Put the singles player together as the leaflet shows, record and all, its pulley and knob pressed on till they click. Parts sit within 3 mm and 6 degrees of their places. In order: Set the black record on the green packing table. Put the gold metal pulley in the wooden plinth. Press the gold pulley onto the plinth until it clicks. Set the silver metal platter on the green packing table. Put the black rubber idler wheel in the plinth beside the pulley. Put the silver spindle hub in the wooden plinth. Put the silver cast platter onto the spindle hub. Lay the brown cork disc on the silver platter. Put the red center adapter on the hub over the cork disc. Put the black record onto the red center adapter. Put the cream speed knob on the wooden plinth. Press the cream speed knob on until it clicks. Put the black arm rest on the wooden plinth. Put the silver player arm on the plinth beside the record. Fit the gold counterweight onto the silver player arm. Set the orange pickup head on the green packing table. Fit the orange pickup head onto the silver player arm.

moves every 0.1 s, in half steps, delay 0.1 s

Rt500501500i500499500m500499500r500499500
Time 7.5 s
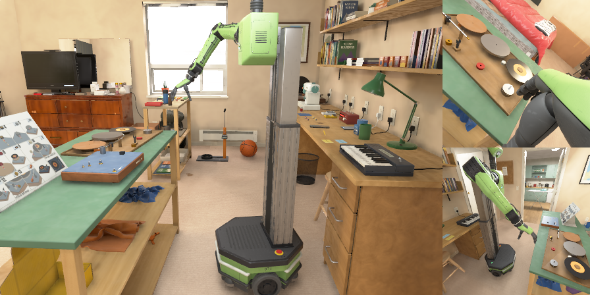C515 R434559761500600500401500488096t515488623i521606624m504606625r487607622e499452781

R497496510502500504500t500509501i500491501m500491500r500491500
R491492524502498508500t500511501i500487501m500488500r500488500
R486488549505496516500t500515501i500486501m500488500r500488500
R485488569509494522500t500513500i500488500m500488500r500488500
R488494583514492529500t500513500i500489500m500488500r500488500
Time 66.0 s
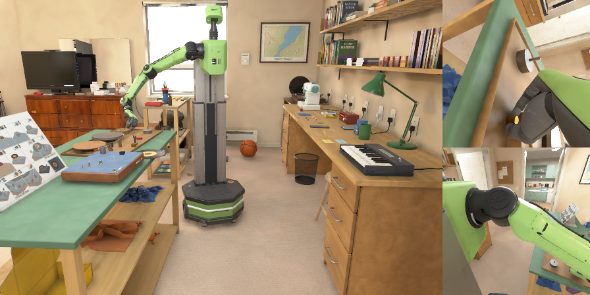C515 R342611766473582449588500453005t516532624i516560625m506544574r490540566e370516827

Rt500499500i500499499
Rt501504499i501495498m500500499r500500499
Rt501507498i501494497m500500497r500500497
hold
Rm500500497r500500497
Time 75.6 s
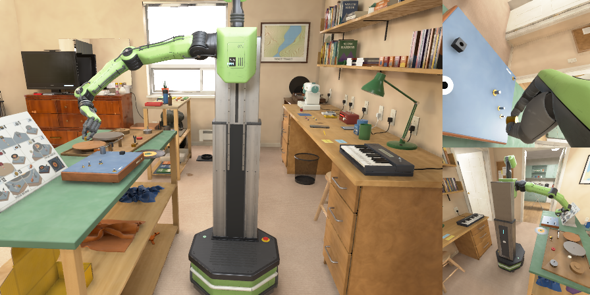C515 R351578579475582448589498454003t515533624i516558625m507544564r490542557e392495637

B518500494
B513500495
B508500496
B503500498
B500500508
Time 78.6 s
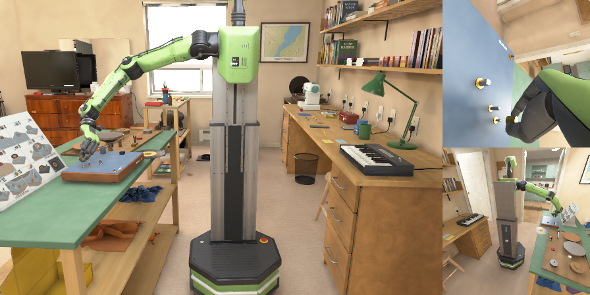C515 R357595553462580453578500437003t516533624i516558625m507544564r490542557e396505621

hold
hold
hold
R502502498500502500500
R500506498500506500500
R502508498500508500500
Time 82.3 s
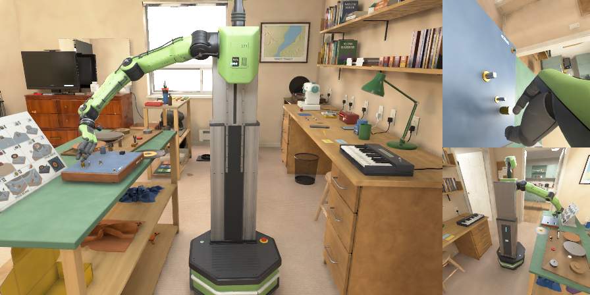C515 R353595556460581456574500433012t515528624i515566626m506543573r490540566e396507621

R502516500500508500500
R502520502500510500500
R502524504502510500500
R500530506502510500500
R500534506504510500500i500503501
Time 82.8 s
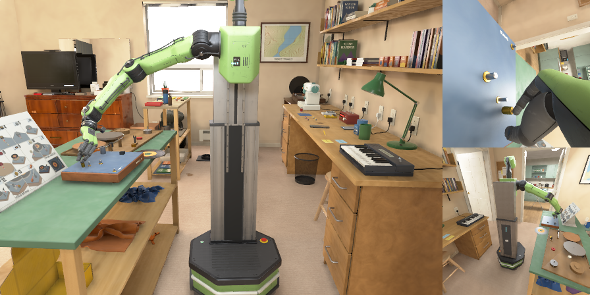C515 R354597556457580458569499428011t515528624i515564625m507544574r490540566e397509622

R498536508
R490510497500498498500t500499500i499507502
R488512495502500498500
Ri499509502
Ri500505501
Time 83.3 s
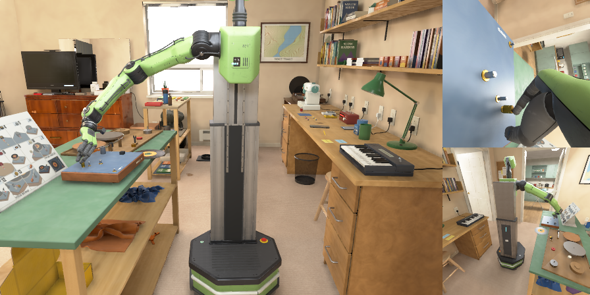C515 R352598555457579457567497426013t515527624i515566625m507544574r490540566e398511622

Ri500501500
R506490504500498502500t500501500i500497500
R500490506502492502500t501506499i501492498m500500499r500500499
R498490508502488502500t501500500i500497499m499500500r500501500
R502486508502486500500t501504499i501493498m500500499
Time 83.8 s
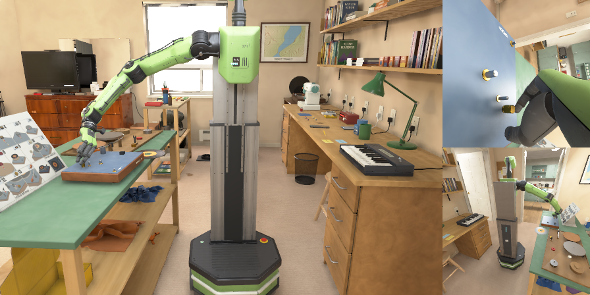C515 R353597555457580458569499427013t515528624i515569626m507544574r490540566e398510622

R508484508502486500500t500498501i500498500m500500501r500500501
R514486499502490500500
R517496489502494500500m500500501
R515506485502500500500
R513512487500506500500
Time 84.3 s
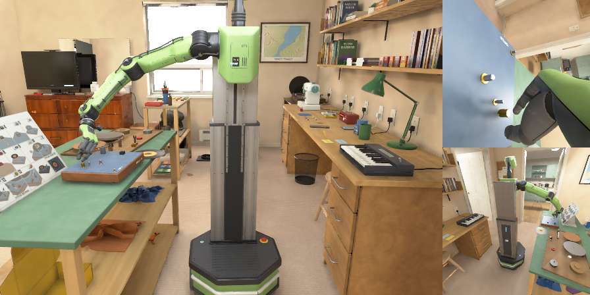C515 R355595555461581455576500434012t515528625i515566625m507544575r490540566e396506621

R510516493500510500500
R506520498500514502500
R504518500500512502500
R502512500500510500500
R502506500
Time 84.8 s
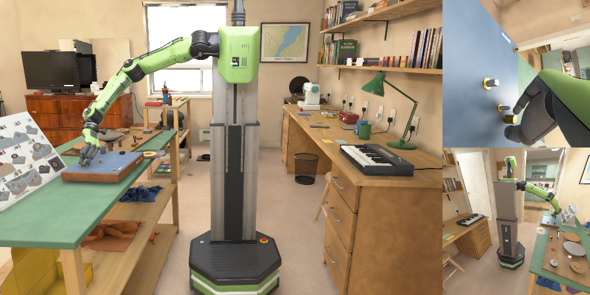C515 R357599553457581459570501428012t515528625i515566625m507544575r490540566e397509622

hold
hold
R500498500t500506500i501495500
hold
Rt500506500
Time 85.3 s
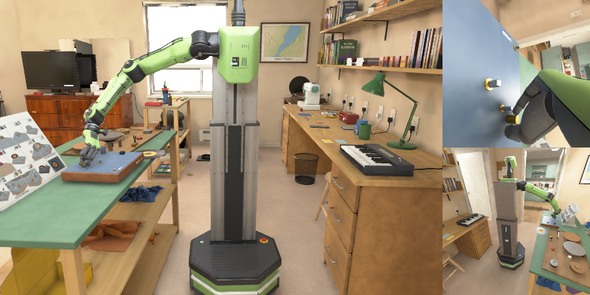C515 R357600553456581460568501427008t515530625i516564625m507544575r490540566e397509623

Rt500506500i500495500
Rt500505500
Rt500502499i500499499
Rt500506498i501495498m500500499r500500499
Rt501510496i502491496m500500497r500500497
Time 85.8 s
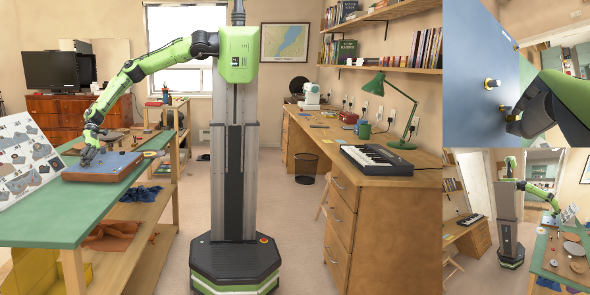C515 R357600553457581460568501427003t515535625i516561626m507544575r490540566e397509623

Rt501512496i502489496
R502498500500498500500t501511496m500500497r500500497
R502494500m500500497r500500497
R500494500500496500500m500500497r500500497
R500494500i501490497m500500497r500500497
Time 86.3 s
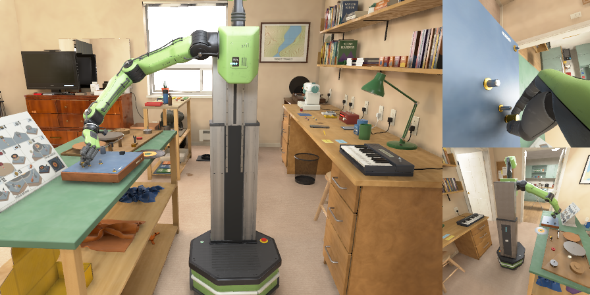C515 R357599553457581460569500428001t515536624i516560625m507544570r490540562e397509623

hold
Rm500500497r500501497
hold
hold
Rm500500497r500501498
R500498500498498500500
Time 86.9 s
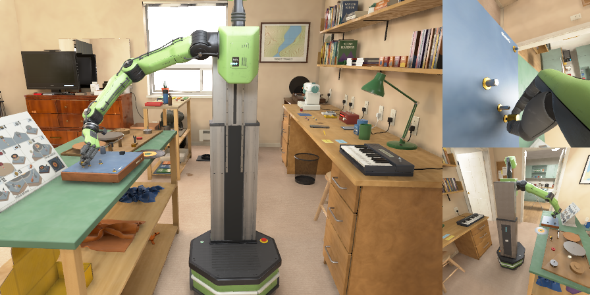C515 R357599553458581459570501428001t515536624i516560625m507544566r490541558e397508622

hold
R502498500500500500500m500501498r499501499
hold
hold
R502494500500496500500
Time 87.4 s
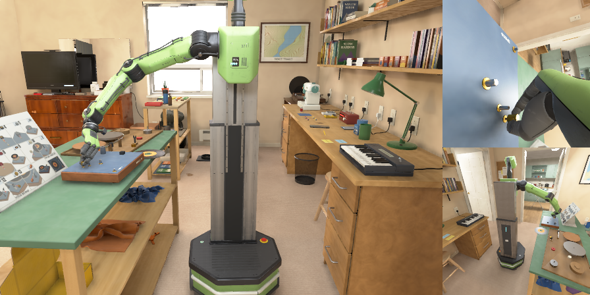C515 R357599553458581459570500429001t515536624i516560625m507545562r489543555e397508622

R502490498498492500500
R502486498498492500500
R502488500500492500500
R502490502500492502500
R500492502500494500500
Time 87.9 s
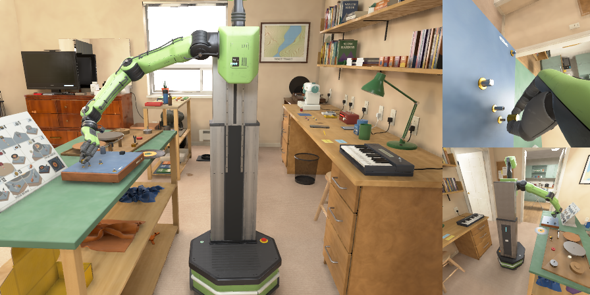C515 R357596553461580456575500434001t515536624i516560625m507545562r489543555e396507621

R500494500500498500500
hold
hold
hold
R500504500500504500500
R498508500502510500500
